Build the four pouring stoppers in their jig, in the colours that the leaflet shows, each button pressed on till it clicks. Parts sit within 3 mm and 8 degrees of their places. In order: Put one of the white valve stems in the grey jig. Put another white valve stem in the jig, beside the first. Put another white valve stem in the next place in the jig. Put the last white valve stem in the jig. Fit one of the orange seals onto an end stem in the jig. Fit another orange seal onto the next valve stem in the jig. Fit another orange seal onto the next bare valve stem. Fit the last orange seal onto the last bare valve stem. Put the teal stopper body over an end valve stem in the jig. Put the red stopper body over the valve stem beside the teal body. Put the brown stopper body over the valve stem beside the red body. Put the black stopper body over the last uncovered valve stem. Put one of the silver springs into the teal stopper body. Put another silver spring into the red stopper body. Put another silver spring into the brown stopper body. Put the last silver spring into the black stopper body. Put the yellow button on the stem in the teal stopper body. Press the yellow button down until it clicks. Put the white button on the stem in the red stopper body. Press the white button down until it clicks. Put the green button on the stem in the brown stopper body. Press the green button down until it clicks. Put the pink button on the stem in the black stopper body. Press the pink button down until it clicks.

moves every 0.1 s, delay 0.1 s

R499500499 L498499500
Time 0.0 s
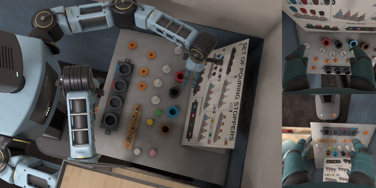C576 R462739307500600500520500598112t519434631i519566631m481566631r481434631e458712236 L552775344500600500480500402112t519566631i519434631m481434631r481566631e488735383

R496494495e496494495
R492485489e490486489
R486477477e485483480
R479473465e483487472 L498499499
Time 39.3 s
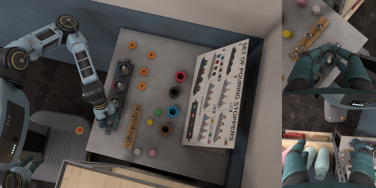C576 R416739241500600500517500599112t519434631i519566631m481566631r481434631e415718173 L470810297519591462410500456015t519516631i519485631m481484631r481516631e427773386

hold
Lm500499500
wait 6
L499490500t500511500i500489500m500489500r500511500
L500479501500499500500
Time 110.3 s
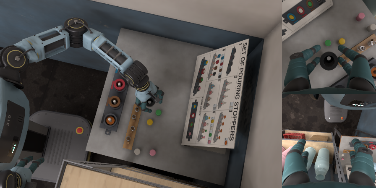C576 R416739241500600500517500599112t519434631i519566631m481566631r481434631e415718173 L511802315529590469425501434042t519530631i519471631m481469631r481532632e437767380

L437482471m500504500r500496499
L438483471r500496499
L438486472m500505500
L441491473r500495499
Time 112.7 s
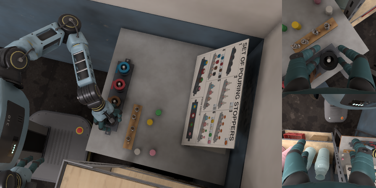C576 R416739241500600500517500599112t519434631i519566631m481566631r481434631e415718173 L471808297528591468424500435042t519530631i519471631m481470631r481531631e429771385

hold
Lr500490498
hold
Lt500506500i500493500m500503499r500497499
Lt500509500i500490500m500499499r500502499
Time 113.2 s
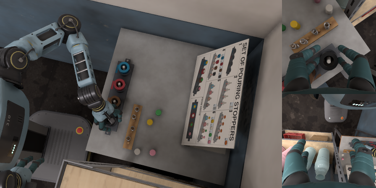C576 R416739241500600500517500599112t519434631i519566631m481566631r481434631e415718173 L471809297528591468424500434045t519531631i519470631m481469631r481531631e429771385

Lm500497499r500503499
Lm500496500r500504500
Lt500502500m500496500r500505500
Lm500495500r500505500
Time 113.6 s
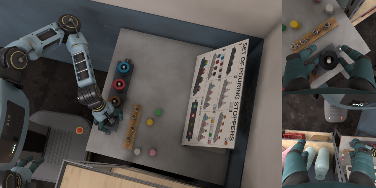C576 R416739241500600500517500599112t519434631i519566631m481566631r481434631e415718173 L471809297528591468424500434061t519538631i519462631m481466631r481535631e429771385

Lm500496500r500504500
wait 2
Lm500499500
L499498500
L499492500
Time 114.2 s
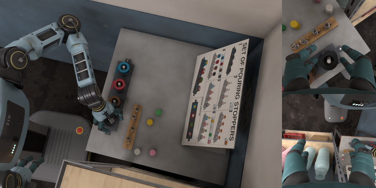C576 R416739241500600500517500599112t519434631i519566631m481566631r481434631e415718173 L471809297528591468424500434061t519539631i519461631m481462631r481538631e429771385

L499485500
L499486500
hold
L499497500
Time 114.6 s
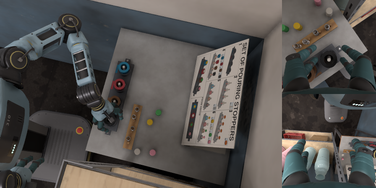C576 R416739241500600500517500599112t519434631i519566631m481566631r481434631e415718173 L471805297528591468425500434061t519539631i519461631m481462631r481538631e430770385

hold
hold
L504491495500503500500t500494500i500506500m500506500r500494500e505503493
L510484488500506500500t500488500i500512500m500512500r500488500
L523487475500510500500t500488500i500512500m500512500r500488500
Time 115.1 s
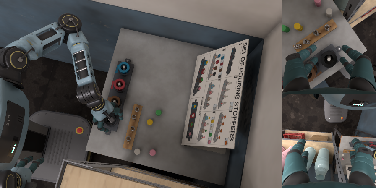C576 R416739241500600500517500599112t519434631i519566631m481566631r481434631e415717173 L472803297527591467423500436056t519536631i519464631m481464631r481536631e431771383

L533498465500513500500t500489500i500512500m500511500r500489500
L539509458500514500500t500492498i500512498m500512498r500488498
L539515459500514499500t500496500i500504500m500504500r500496500
L530517468500511499500t500491498i500513497m500513497r500487497
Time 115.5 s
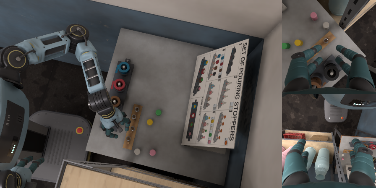C576 R417739241500600500517500599112t519434631i519566631m481566631r481434631e415717173 L481802287522591465416499446031t519524631i519476631m481476631r481524631e439773373

L520516479499508499500t500482494i500525490m500525490r500475490
L509513489499505499500t500502501i500498501m500498501r500503501
L503509496i500490503m500490503r500510503
L500506499
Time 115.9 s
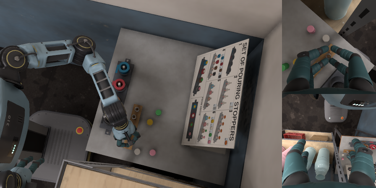C576 R416739241500600500517500599112t519434631i519566631m481566631r481434631e415717173 L490808277518591462410499456009t519515629i519489628m481489628r481511628e444774363

hold
hold
hold
L499499501
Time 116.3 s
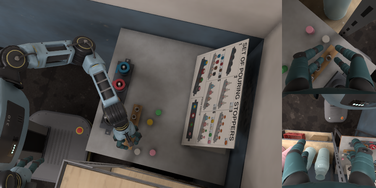C576 R416739241500600500517500599112t519434631i519566631m481566631r481434631e415717173 L490810277518591462410500457029t519523631i519478631m481478631r481522631e443774363

hold
hold
hold
L499499501
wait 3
L500507501
L500513501
L499515501
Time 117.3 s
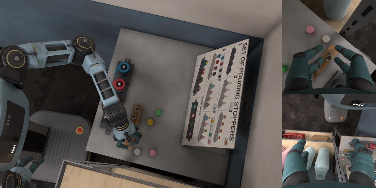C576 R416739241500600500517500599112t519434631i519566631m481566631r481434631e415717173 L490811277518591462410500457029t519523631i519478631m481478631r481522631e443775364

L499513500
hold
L499503500
hold
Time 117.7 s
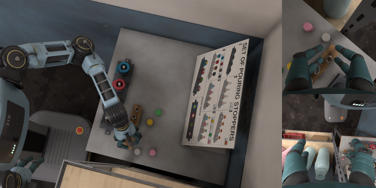C576 R416739241500600500517500599112t519434631i519566631m481566631r481434631e415717173 L490815277518591462410500457029t519523631i519478631m481478631r481522631e442776364

hold
L499500500t500494500i500505500m500504500r500495500
L499501500
Lt500494500i500505500m500505500
Lt500495500i500505500m500505500r500495500
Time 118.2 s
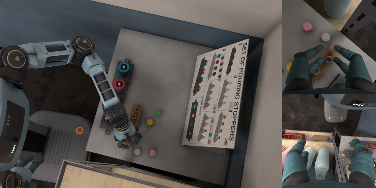C576 R416739241500600500517500599112t519434631i519566631m481566631r481434631e415717173 L490815277518591462410500457020t519518631i519481631m481481631r481519631e442776364

Li500505500m500504500r500495500
L499498501m500504500
L499489501t500497499i500504499m500504499r500496499
L499479505i500503498m500504498r500496498
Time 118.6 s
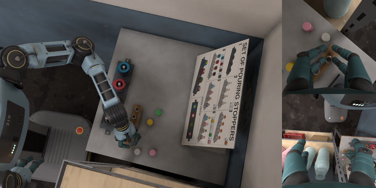C576 R416739241500600500517500599112t519434631i519566631m481566631r481434631e415717173 L490815277518591462410500457011t519514631i519486631m481483631r481516631e442776364

L498472518t500499500i500501500m500504500r500497500
L497471535t500501501i500499501m500504500r500497500
L495475550t500501500m500505500r500496500e485487538
L494479559t500501500m500506499r500495499
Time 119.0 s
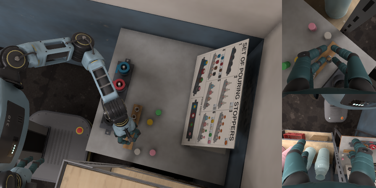C576 R417739240500600500517500599112t519434631i519566631m481566631r481434631e415717173 L490806284519590462410500456009t519513631i519487631m481484632r481516632e440771372

L494484563
L494487565m500506498r500494498
L494488565m500506498
L494488565m500507498r500493498
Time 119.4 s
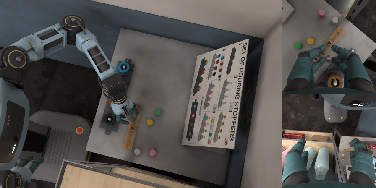C576 R416739241500600500517500599112t519434631i519566631m481566631r481434631e415718173 L488800306519590461410500456010t519513631i519487631m481485632r481516632e430764389

L494488565
L494489566m500508497r500492497
L494489566
L494490565r500491497
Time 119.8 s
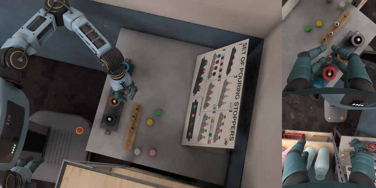C576 R416739241500600500517500599112t519434631i519566631m481566631r481434631e415718173 L487797329519590461410500457010t519513631i519487631m481485632r481516632e417750401

L494494563m500509497
L495499558r500490497
L496506544m500509496r500490496
L497511529m500510496r500489496
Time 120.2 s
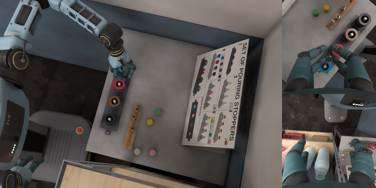C576 R416739241500600500517500599112t519434631i519566631m481566631r481434631e415718173 L486795350518590461410500457010t519513631i519487631m481485632r481515632e407733405

L498511515
L498509506r500489496
Lm500511496r500489495
Lr500488495
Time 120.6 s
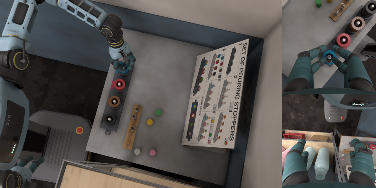C576 R417739241500600500517500599112t519434631i519566631m481566631r481434631e415718173 L485799355518590461410500457010t519513631i519487631m481485632r481515632e406732406

hold
Lm500512495r500488495
Lr500487495
Lm500513495
hold
L499499498
Lm500514495r500486495
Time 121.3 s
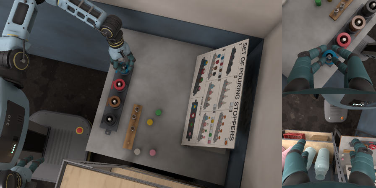C576 R417739241500600500517500599112t519434631i519566631m481566631r481434631e415718173 L485799355518591462410500457010t519513631i519487631m481485632r481515631e406732406

hold
Lm500514494
Lm500515494r500485494
hold
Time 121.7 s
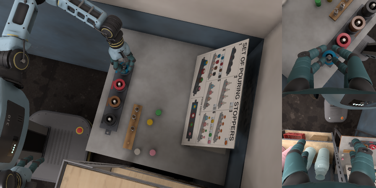C576 R417739241500600500517500599112t519434631i519566631m481566631r481434631e415718173 L485799355518591462410500457010t519513631i519487631m481485631r481515632e407732406

hold
L498505500m500516494r500484494
L497510500
L497513500
L498511500m500516493r500483493
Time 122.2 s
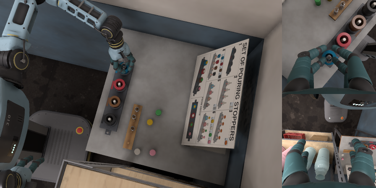C576 R416739241500600500517500599112t519434631i519566631m481566631r481434631e415718173 L485801355518591462410500457010t519513631i519487631m481485632r481515632e407732406

L498507500m500517493
L499503499
Lr500482493
hold
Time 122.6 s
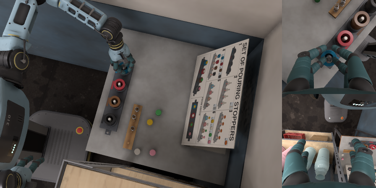C576 R417739241500600500517500599112t519434631i519566631m481566631r481434631e415718173 L485804355518591462410500457010t519513631i519487631m481485632r481515632e407733406

Lm500518492r500482492
Lt500506500i500494500m500512493r500488493
Lt500509500i500491500m500507494r500493494
Lt500508500m500506495r500494495
Lm500505496r500495496
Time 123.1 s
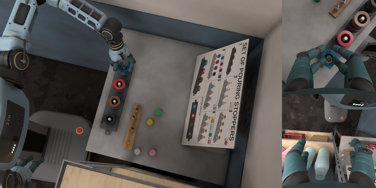C576 R417739241500600500517500599112t519434631i519566631m481566631r481434631e415718173 L485804355518591462410500457022t519520631i519481631m481485630r481515630e407733406

Lm500504497r500496497
Lm500502498r500498498
Lm500501499r500499499
Lm500501500r500500499
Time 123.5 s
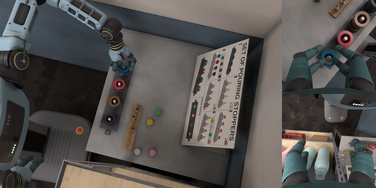C576 R417739241500600500517500599112t519434631i519566631m481566631r481434631e415718173 L485804355518591462410500457028t519522631i519478631m481484628r481516628e407733406

Lm500499501r500501501
Lm500498501r500502501
Lm500497502r500503502
Lm500496502r500504502
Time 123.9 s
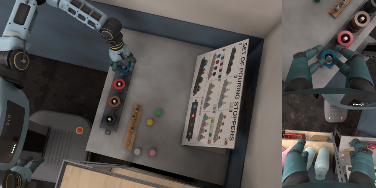C576 R417739241500600500517500599112t519434631i519566631m481566631r481434631e415718173 L485804355518591462410500457028t519522631i519478631m481483629r481518629e407733406

Lm500496502r500504502
Lm500497501
Lr500502501
hold
Lm500499500r500501500
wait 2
L501491493499501499500
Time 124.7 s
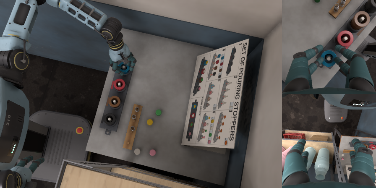C576 R417739241500600500517500599112t519434631i519566631m481566631r481434631e415718173 L485804355518591462410500457028t519522631i519478631m481478631r481522631e407733406

L503484485498503499500
L508484469497505499500
L513491455496507498500
L517499444494509498500
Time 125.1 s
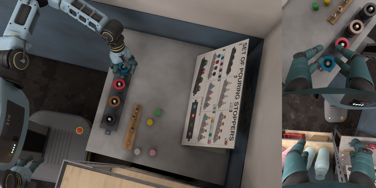C576 R416739241500600500517500599112t519434631i519566631m481566631r481434631e415718173 L487800347517589458408499461028t519522631i519478631m481478631r481522631e411740405

L518505440494509498500
L517508439494509498500
L517510440494509497500
L516511443494509497500
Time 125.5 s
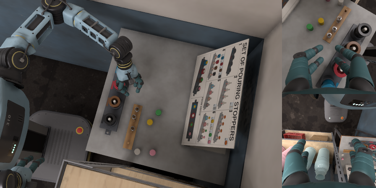C576 R417739241500600500517500599112t519434631i519566631m481566631r481434631e415718173 L493802328514586451404499471028t519522631i519478631m481478631r481522631e420755399

L515512447495508497500
L511513460496506498500
L507512473497504498500
L503511486
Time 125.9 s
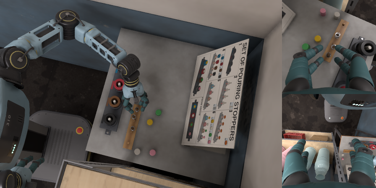C576 R417739241500600500517500599112t519434631i519566631m481566631r481434631e415717173 L498807310510582444402499480028t519522631i519478631m481478631r481522631e430768386

L500508495
hold
hold
hold
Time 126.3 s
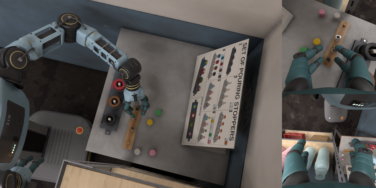C576 R416739241500600500517500599112t519434631i519566631m481566631r481434631e415717173 L498809309511582444402500481028t519522631i519478631m481478631r481522631e431769385

hold
L499506500
L499512500
L499515500
L500513500
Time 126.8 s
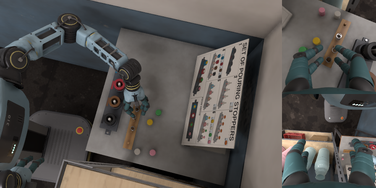C576 R416739241500600500517500599112t519434631i519566631m481566631r481434631e415718173 L498811309511582444402500481028t519522631i519478631m481478631r481522631e430769385

L500508500
hold
hold
hold
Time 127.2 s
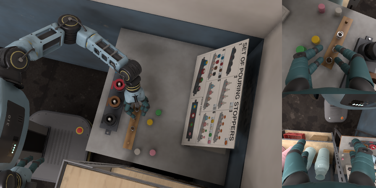C576 R416739241500600500517500599112t519434631i519566631m481566631r481434631e415717173 L498814309511582444402500481028t519522631i519478631m481478631r481522631e430770385

L499500500t500495500i500506500m500505500r500495500
hold
Lt500495500i500506500m500505500r500495500
Lt500495500i500506500m500505500r500495500
Lt500495500m500505500r500495500
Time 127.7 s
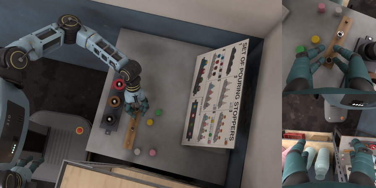C576 R417739241500600500517500599112t519434631i519566631m481566631r481434631e415717173 L498815309511582444402500481018t519517631i519483631m481482631r481518631e430770385

L499498500t500497499i500505499m500504499r500495499
L498489501500501500500i500504498m500504498r500495498
L496478503t500499500i500500499m500503500r500497500
L489468513500503500500t500500501i500499501m500504500r500496500
